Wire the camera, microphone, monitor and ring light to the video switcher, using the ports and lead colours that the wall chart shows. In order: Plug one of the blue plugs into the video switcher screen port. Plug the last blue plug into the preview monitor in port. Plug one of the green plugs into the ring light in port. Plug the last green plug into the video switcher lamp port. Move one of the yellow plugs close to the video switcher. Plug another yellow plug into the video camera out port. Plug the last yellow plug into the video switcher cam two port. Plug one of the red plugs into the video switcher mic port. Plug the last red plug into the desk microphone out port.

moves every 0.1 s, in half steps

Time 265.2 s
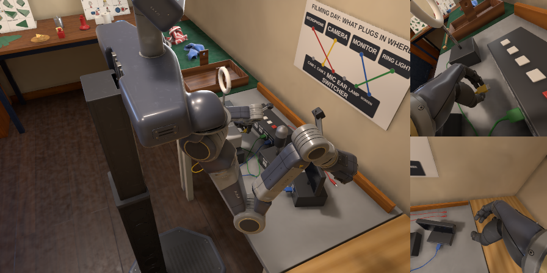C542 R593665394507590542598500483029t515525624i523569626m506569625r490540566l479539560e531689372 L548743533515598509550501413015t514469624i524440625m506439625r489457556l478458551e476693490

L505496569495502509500
L503500570495502509500
L501500556496502506500
L501500539497502503500
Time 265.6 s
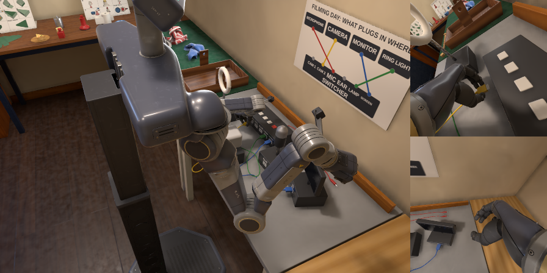C542 R593665394507590542598500483029t515525624i523569626m506569625r490540566l479539560e531689372 L549744547509599505548500413015t514469624i524440626m506439625r489457556l478458551e482690496

L499500520
L497500508
L496500502t502485496
hold
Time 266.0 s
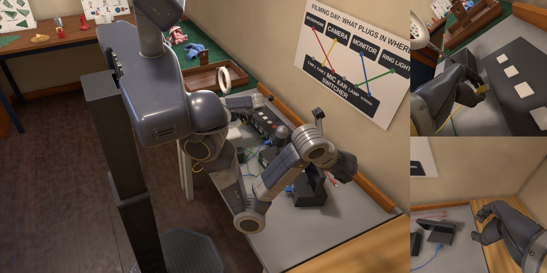C542 R593665394507590542598500483029t515525624i523569626m506569625r490540566l479539560e531689372 L549744548509599505548500412015t514469624i524440626m506439625r489457556l478458551e483689497

Lt503484495i498508497
L506500504502502504500t503482494i498509497
L513500510499506509500m499508497
L515498511
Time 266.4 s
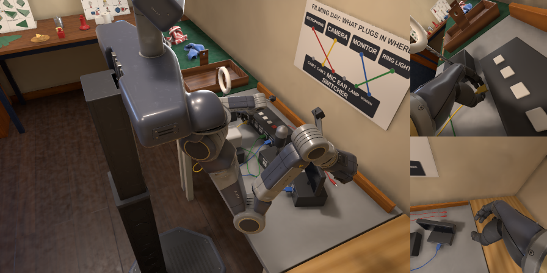C542 R593665394507590542598500483029t515525624i523569626m506569625r490540566l479539560e531689372 L551744550505600505546502411015t515469624i524440625m506439625r489457556l478458551e485688498

L512498508
L509498505502498499500
L510496504503494497500t503480493i498510496
L511496506502488495500t504477492i498511496m500510496
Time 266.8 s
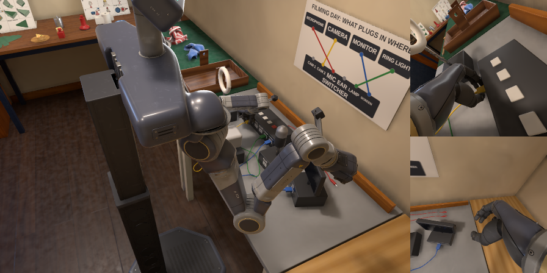C542 R592664394507590542598500483029t515525624i523569626m506569625r490540566l479539560e531689372 L553744551505600506549502413015t513469624i523440625m505439625r489457556l478458551e488686499

L513498505503484492500t505475491i498512496m500511495
L513498505505486491500
L511496506505490491500t508474490m500512494
L513494505504494494500
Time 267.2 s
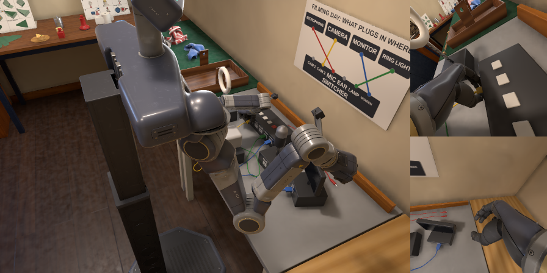C542 R592665394507590542598500483029t515525624i523569626m506569625r490540566l479539560e531689372 L554744551509599509557502418014t511469624i523441625m506438625r489457556l478458551e491684499

L511496506
hold
L509496505
Lt510475490
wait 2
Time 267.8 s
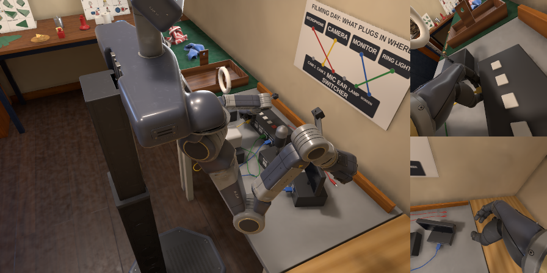C542 R592665394507590542598500483029t515525624i523569626m506569625r490540566l479539560e531689372 L554744551508599509558503418014t511468623i523441625m506438625r489457556l478458551e492683499

L506496504
L503498503t510477492i499511496m500512495
L503498501502500499500t505489497i500505498m500506498
L500498500t499500500i500499500m499500500
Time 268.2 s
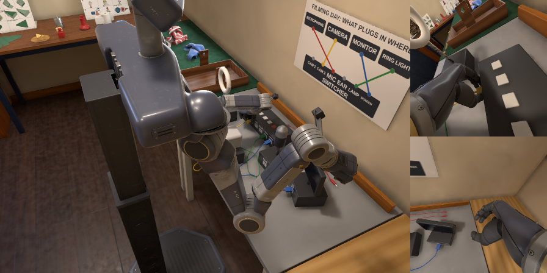C542 R593665394507590542598500483029t515525624i523569626m506569625r490540566l479539560e531689372 L554744551508599510558503418015t512469624i524440625m506437625r489457556l478458551e492684499

L500498500500500500500t499502500i499498500m499498500
Lt500503500i499497500m500497500
L497492499t501503500i499496500m500496500
L495482498t502505500i500493500m500495500r500502502l500501501
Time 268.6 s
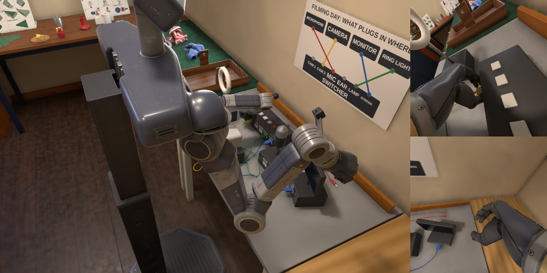C542 R593665394507590542598500483029t515525624i523569626m506569625r490540566l479539560e531689372 L555743551508599509557503418023t511472624i523436625m506433625r489457556l478458551e492684499

L490466496500506500500t503503500m500497500r500502506l501502505
L487450495500514500500i501496500m501499500r500500505l500501504
L485446495500518500500t502500501r500500503l501501503
L488454496500518500500r500500502l501502503
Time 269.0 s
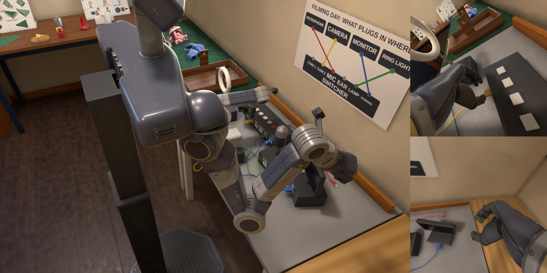C542 R593665394507590542598500483029t515525624i523569626m506569625r490540566l479539560e531689372 L552733550509599509549503413029t514475624i523431625m506431625r490459561l478460555e486687498

L490472497500512500500
L496488500t501500500r500500502l501501502
L497498499r500500502l500500502
Lr500500502
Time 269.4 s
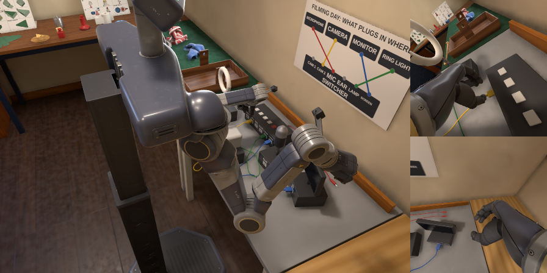C542 R593665394507590542598500483029t515525624i523569626m506569625r490540566l479539560e531689372 L552730550510599508545503411029t515475624i524431625m506431625r490459564l479462558e484688498

Lr500500502l500499501
L497490499r500500502l500499501
L497478499e502496510
L499464498500502500500
